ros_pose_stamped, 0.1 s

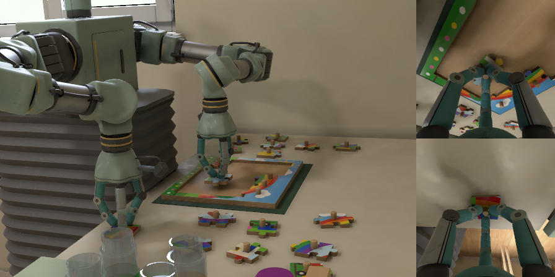R 280 -322 26, -4 2 -100, -48 -88 0, 16, tips 0 -16 146, 14 8 146, -14 8 147. L 382 -25 41, 0 1 -100, 33 95 0, 7, tips 0 11 146, 9 -6 147, -11 -6 146. Base. Camera 805 -1209 439, -34 91 -24, 94 34 -5
right_pose: {position: {x: 0.2800, y: -0.3224, z: 0.0265}, orientation: {x: -0.969, y: 0.245, z: 0.023, w: 0.004}}
right_gripper: {position: 0.0161}
right_thumb: {thumb_x: 0.0000, thumb_y: -0.0157, thumb_z: 0.1464}
right_index: {index_x: 0.0139, index_y: 0.0080, index_z: 0.1464}
right_middle: {middle_x: -0.0142, middle_y: 0.0082, middle_z: 0.1465}
left_pose: {position: {x: 0.3823, y: -0.0247, z: 0.0409}, orientation: {x: -0.165, y: -0.986, z: -0.002, w: 0.001}}
left_gripper: {position: 0.0067}
left_thumb: {thumb_x: 0.0000, thumb_y: 0.0112, thumb_z: 0.1464}
left_index: {index_x: 0.0090, index_y: -0.0056, index_z: 0.1467}
left_middle: {middle_x: -0.0109, middle_y: -0.0057, middle_z: 0.1465}
base: {forward: 0.0000, left: 0.0000, turn_left: 0.000}

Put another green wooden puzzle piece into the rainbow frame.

right_pose: {position: {x: 0.2790, y: -0.3223, z: 0.0223}, orientation: {x: -0.969, y: 0.245, z: 0.022, w: 0.005}}
right_gripper: {position: 0.0088}
right_thumb: {thumb_x: 0.0000, thumb_y: -0.0118, thumb_z: 0.1464}
right_index: {index_x: 0.0100, index_y: 0.0061, index_z: 0.1464}
right_middle: {middle_x: -0.0103, middle_y: 0.0062, middle_z: 0.1465}
left_pose: {position: {x: 0.3823, y: -0.0241, z: 0.0302}, orientation: {x: -0.163, y: -0.987, z: -0.003, w: 0.000}}
left_gripper: {position: 0.0000}
left_thumb: {thumb_x: 0.0000, thumb_y: 0.0036, thumb_z: 0.1424}
left_index: {index_x: -0.0013, index_y: -0.0004, index_z: 0.1408}
left_middle: {middle_x: -0.0008, middle_y: 0.0001, middle_z: 0.1410}
